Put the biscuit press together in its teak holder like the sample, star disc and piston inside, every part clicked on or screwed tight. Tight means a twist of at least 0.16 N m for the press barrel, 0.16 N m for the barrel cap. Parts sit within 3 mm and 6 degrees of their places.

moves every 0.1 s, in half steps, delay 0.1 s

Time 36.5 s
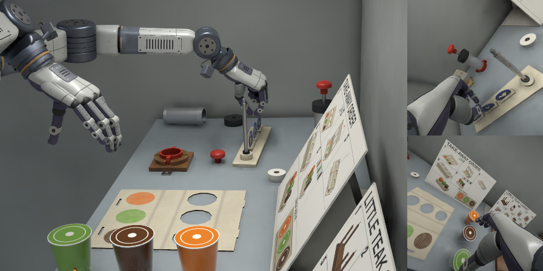C520 R440592502500600500596500472096t515488623i521606624m504606625r487607622l472604602e402543426 L522631644507597525403500524004t515467624i516440624m507456574r490460566l479461559e415575634

hold
L501514503
L503526506499500502500
L504536509
L504536509t499495500i500503500
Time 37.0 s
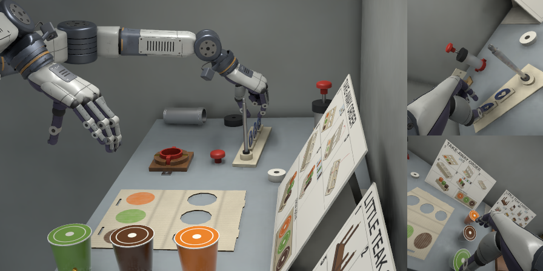C520 R440592502500600500596500472096t515488623i521606624m504606625r487607622l472604602e402543426 L522634645506597524403500525008t515470624i515438625m506456574r490460566l478461559e416577633

L501530507
L500520504t500495500i500503500
L501510503t500496500i500503500
Lt500496500i500503500
L501500498502500501500t500496500i500504500
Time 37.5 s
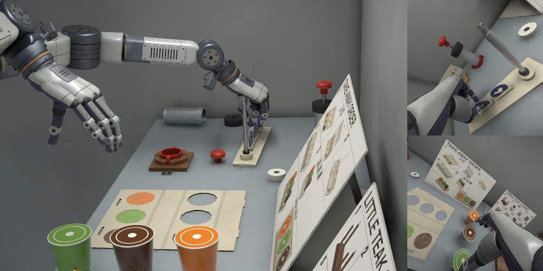C520 R440592502500600500596500472096t515488623i521606624m504606625r487607622l472604602e402543426 L522640647506597524403500524000t515464624i516442625m506456574r490460566l478461559e417579632

Lt500496500i500504500
L500500500t500496500i500504500
Lt500496500i500504500
Lt500498499i500502499
Lt501494497i501506497m500500498r500500498l501500499
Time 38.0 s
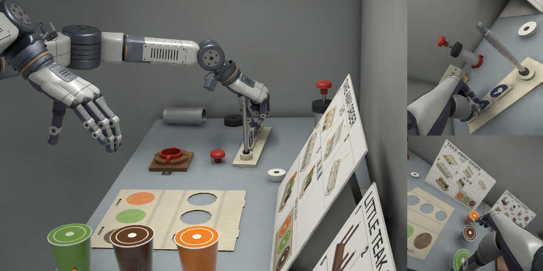C520 R440592502500600500596500472096t515488623i521606624m504606625r487607622l472604602e402543426 L522640646506597525403499524000t515459625i516445626m506456574r490460566l478461559e417579632

Lt501491497i501508497m500500497r500500497l501500497
Lt501492497m500500497
L500496500m500500497r500500497l501500497
L500484500m500500497r500500497
L498468499499498502500m500500497r500500497l500500498
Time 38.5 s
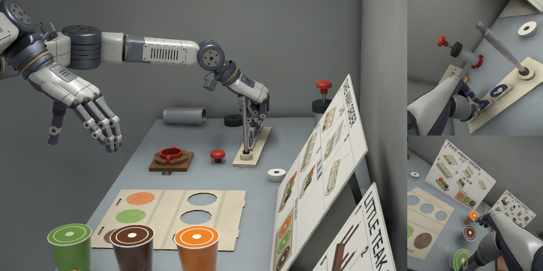C520 R440592502500600500596500472096t515488623i521606624m504606625r487607622l472604602e402543426 L522639646506597525403499524000t515459624i516446625m506456570r490460562l479461556e417578632

L488452493498494512500
L476442485498490524500m500500497r500500497l500500498
L461446476497488530500
L447456468497486535500m500500497r500499498l500499498
L434472466497484535500
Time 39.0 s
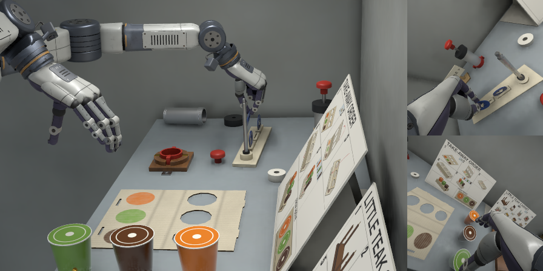C520 R440592502500600500596500472096t515488623i521606624m504606625r487607622l472604602e402543426 L516628643488597523403484518000t515459624i516446625m506456566r491460558l479461553e417573632

L429484463494482536500m500500497r499499499l500499499
L428498465494482536500e490486506
L429504463492482535500m500499498r499499499l500499499
L429510463492482535500
L429516463492482535500
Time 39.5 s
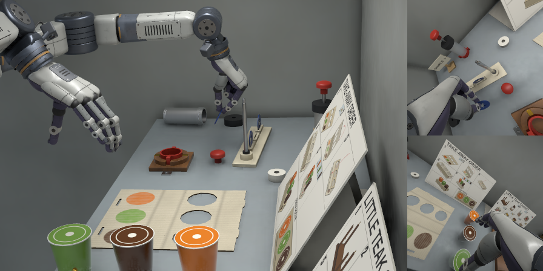C520 R440592502500600500596500472096t515488623i521606624m504606625r487607622l472604602e403543426 L497625633458590514410457505000t515459624i516446625m507455563r490459557l478459551e414570635

L430522466491482534500r500499499
L432526467491482534500
L433532468492482532500
L440536469492482530500
L452536476493484526500
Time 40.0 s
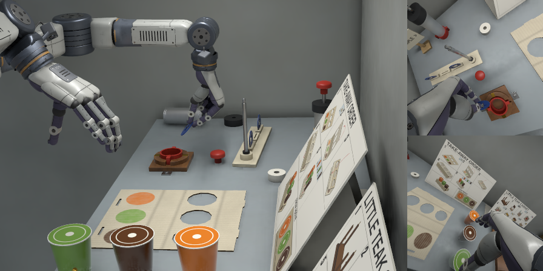C520 R440592502500600500596500472096t515488623i521606624m504606625r487607622l472604602e403543426 L479630624433575500425434496000t515459624i516446625m507455562r490458556l478459551e412572636

L466530483494488519500
L482520492496492511500
L493510496497496505500
hold
L498500499
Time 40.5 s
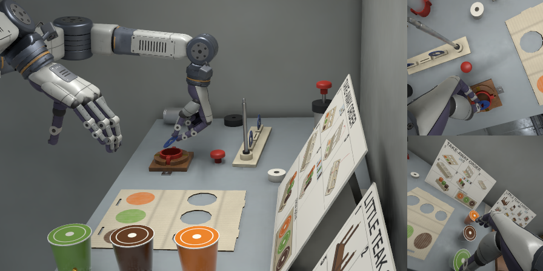C520 R440592502500600500596500472096t515488623i521606624m504606625r487607622l472604602e403543426 L472636621425566491435424493000t515459624i516446625m507455562r490458556l478459551e412574636

hold
L500500500
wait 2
L498508499503498495500
L496514500506496489500
L495518502508494486500
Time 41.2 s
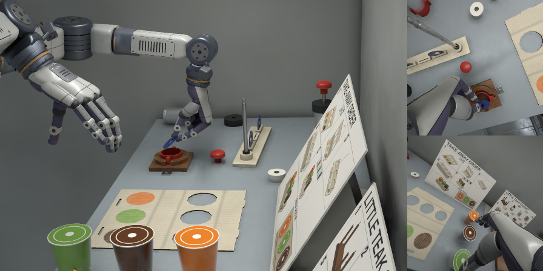C520 R440592502500600500596500472096t515488623i521606624m504606625r487607622l472604602e403543426 L472637620427567491433426492000t515459624i516446625m507455562r490458556l478459551e410574638

L495518502507494488500
L495520502505496491500
L496520500
L496516500
L494510499
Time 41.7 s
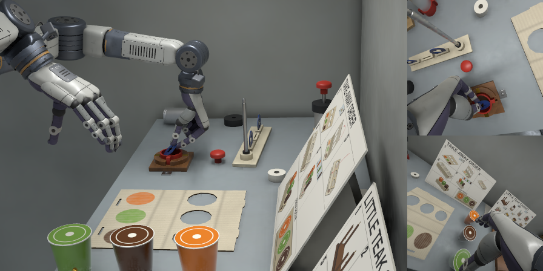C520 R440592502500600500596500472096t515488623i521606624m504606625r487607622l472604602e403543426 L471642621432573492428432486000t515459624i516446625m507455562r490458556l478459551e407574640

L496504500
hold
hold
Lt501495499i501506498
L498502499497502501500t500498499i500502499
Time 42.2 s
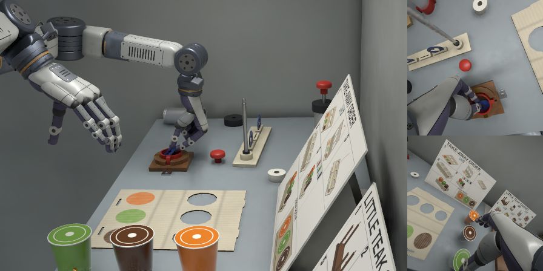C520 R440592502500600500596500472096t515488623i521606624m504606625r487607622l472604602e403543426 L470642621432573492428432486000t515459624i516446625m507455562r490458556l478459551e407574640

Lt500501500i500499500
L500500500500500500500t500503500i500497500
L509490500t500503500
L517480502
L524466502t500502500i499498500m500501503r500501502l500501501
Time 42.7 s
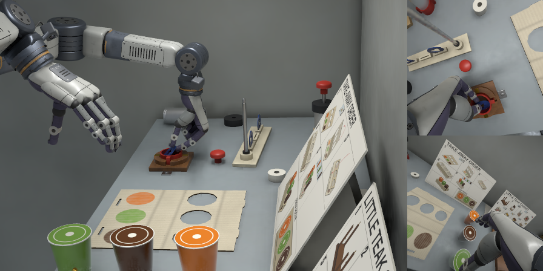C520 R440592502500600500596500472096t515488623i521606624m504606625r487607622l472604602e403543426 L472640621432573492428432487000t515462624i516443625m507455563r490458556l478459551e408574639

L526458503m500501504r500501504l500501503
L524454502t501502500m500501508l501503504e517486489
L521454503r500501506l501501505e516484491
L512470502
Lm500500502r500501505l500500503
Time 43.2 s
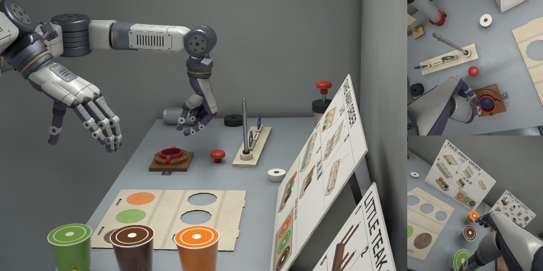C520 R440592502500600500596500472096t515488623i521606624m504606625r487607622l472604602e403543426 L477630621432573492428432487000t515464624i516442625m507456571r490460563l479461557e412572637

L500500500m500500502r500500502
Lm500500502r500500502l500500502
Lm500500502
Lt499502501i500497501m500500502
Lt499512503i499486503m499499513
Lt499528503i503470503m498490532
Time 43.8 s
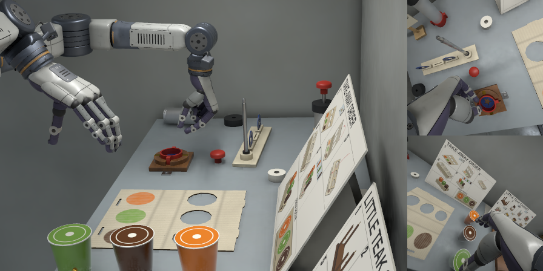C520 R440592502500600500596500472096t515488623i521606624m504606625r487607622l472604602e403543426 L477630621432573492428432487003t515466625i516440626m507457575r490460566l478461559e412572637

Lt500539499i506463499m497457546
Lt501535496i507468495m500443536
Li506482496m502455516
Lm502475502
hold
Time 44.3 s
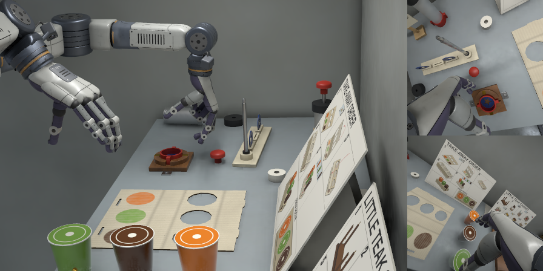C520 R440592502500600500596500472096t515488623i521606624m504606625r487607622l472604602e403543426 L477630621432573492428432487096t515511623i524394624m506398626r490460566l478461559e412572637

hold
hold
L501498523503492495500t500484501i500512501m500512500
L502496547507484488500m500512500
L502494570512476482500t500486501i500512500m500511500
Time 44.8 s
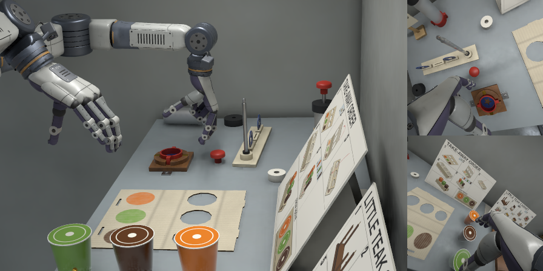C520 R440592502500600500596500472096t515488623i521606624m504606625r487607622l472604602e403543426 L477630624434574491427433484086t515503624i524402626m506401626r490460566l478461559e409572638

L503492577515474481500i500504500
L503492582518472480500t499497500i500505500m500505500
L504494580519474483500i500505500m500505500
L503494577520472484500t500501500i499500500m501500500
L503496577520472484500t500495500i500501500m500502500r500500499l501500499
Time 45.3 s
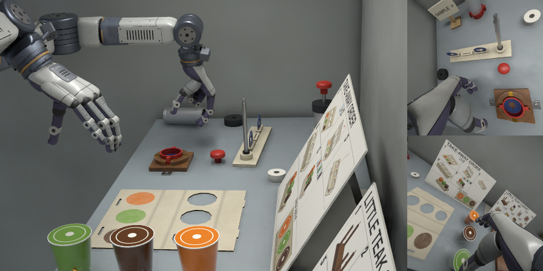C520 R440592502500600500596500472096t515488623i521606624m504606625r487607622l472604602e403543426 L479629644449585489424449458067t515494625i524412625m506411626r490460566l478461559e402571643

L503496577521472487500t500501500m500500499r500499500l501500500
L503496577523472488500t500497500i500503500m500503500r500500499
L505496574522472489500t500501500i500501500r500500501
L505498574524472490500t500501500
L505500574523472492500
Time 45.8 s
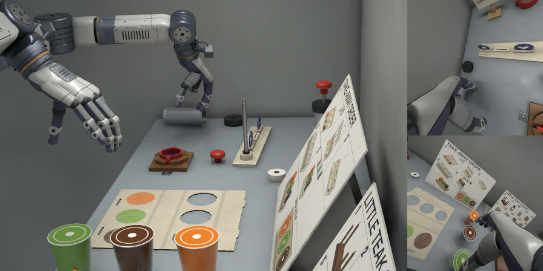C520 R440592502500600500596500472096t515488623i521606624m504606625r487607622l472604602e403543426 L480628663461592494434468432064t515492625i524413625m506413625r490460566l479461559e399572644

L506502572524472493500
L506504572525472496500
L504508571525472496500
Re498500499 L505514569524470497500e538500477
L505518565523472499500
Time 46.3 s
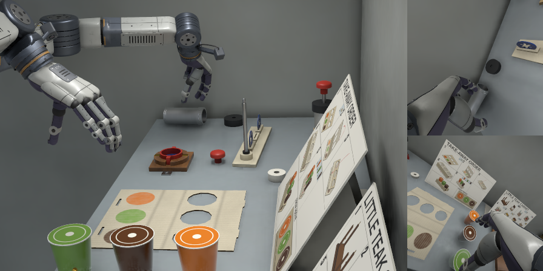C520 R440592502500600500596500472096t515488623i521606624m504606625r487607622l472604602e403543426 L481629682466594505452487413065t515493625i524413625m506413626r490460567l479461559e405573641

L508518552521476500500
L505522537516482500500
L502518522512488500500
L500510512
L500504504502498501500
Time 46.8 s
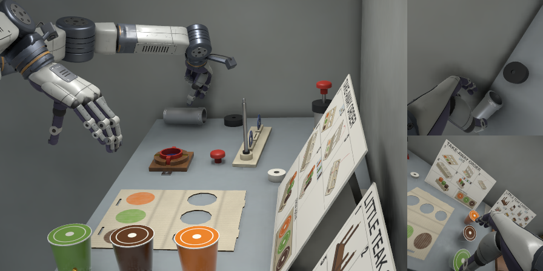C520 R440592502500600500596500472096t515488623i521606624m504606625r487607622l472604602e402543426 L482634693465593512468500405065t515493625i524413625m506413626r490460567l479461559e414575635

hold
hold
hold
L500520500500496500500
L500538500501494498500
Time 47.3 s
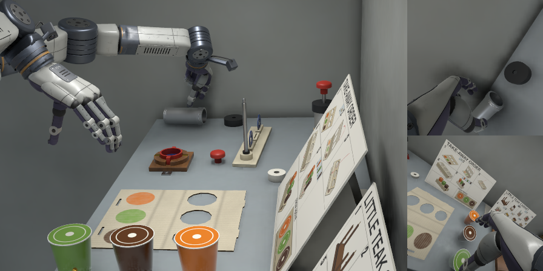C520 R440592502500600500596500472096t515488623i521606624m504606625r487607622l472604602e402543426 L482635693464593511469500405065t515493625i524413625m506413626r490460567l479461559e415576634

L498552499
L495550502500498500500t500496500i500505500m500505500
L495542502
L496528503i500505500m500505500
Lt500496500i500505500m500505500
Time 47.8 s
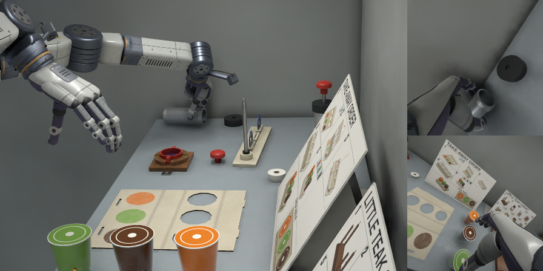C520 R440592502500600500596500472096t515488623i521606624m504606625r487607622l472604602e402543426 L481646693464593511471500404057t515490625i524418625m506418626r490460567l479461559e417580632

L500504500i500505500m500505500
Lt500496500i500505500m500505500
Lt500496500i500505500m500506500
Lt500496500i500505500m500506500
Lt500500499i500505500m500501500
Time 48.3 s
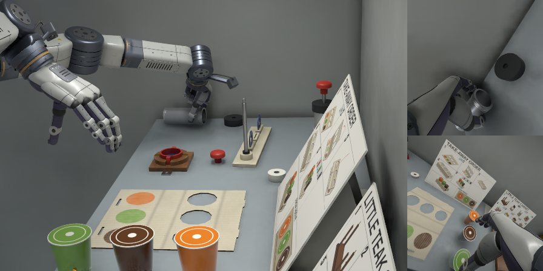C520 R440592502500600500596500472096t515488623i521606624m504606625r487607622l472604602e402543426 L481647693464593511471500404046t515486625i524425625m506425626r490460567l479461559e417581632

Li500502500
Lt500492499i500502499m500504498r500500499
Lt501485499i499505499m500508498r500500497l500500498
L497492496499500497500t501480497i499508498m500509497
L497476489498502492500t501482497r500500497l501500497
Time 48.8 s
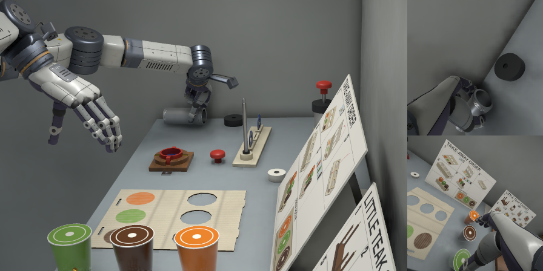C520 R440592502500600500596500472096t515488623i521606624m504606625r487607622l472604602e402543426 L481647693464593511471500404043t515485624i524427625m506426625r490460565l479461558e416580632

L493462476494504485500t501482497i499509498m500510497r500500497
L489454457491508475500r500500497l501500498
L484452446488508468500r500500497l500500498
L482452437487510465500
L483454436486510467500r500500497l500500498
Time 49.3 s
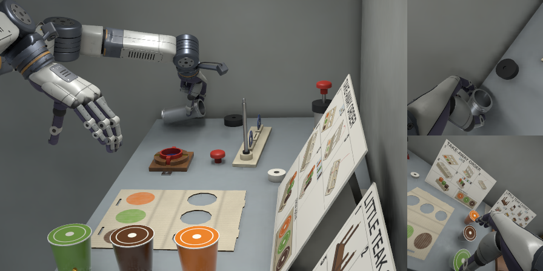C520 R440592502500600500596500472096t515488623i521606624m504606625r487607622l472604602e402543426 L480638684483598507466500406042t515484624i524428625m507426625r490460561l479461555e396574646

L484458434486510467500
L486460435484510466500r500499498l500499498
Re500500500 L484462434484510466500e423504519
L483466436483510468500
L484468434483510468500r499499499l500499499
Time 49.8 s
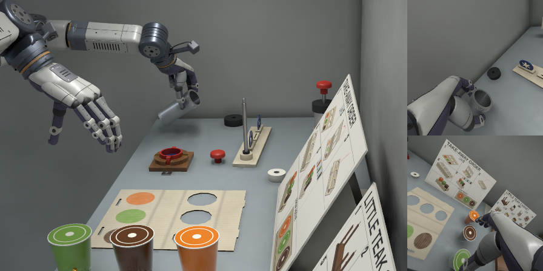C520 R440592502500600500596500472096t515488623i521606624m504606625r487607622l472604602e402543426 L476626665515599494457501410042t515484624i524428625m507426625r490459558l479460552e375573652

L484468434481510469500
L484468434481510469500
L485472432481510469500r500499499l500499499
L485474432482510470500
L483476431481510469500e449518497
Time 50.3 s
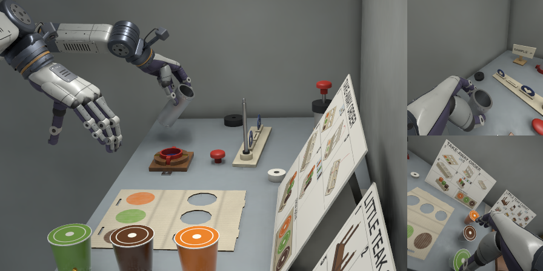C520 R440592502500600500596500472096t515488623i521606624m504606625r487607622l472604602e402543426 L474619649538590478451500413042t515484624i524428625m507426625r490458556l478458551e359575653

L483480431481510469500e447520496
L483484431481510469500e451526493
L484488430480510471500
L485496428478510470500
L486508430479510472500
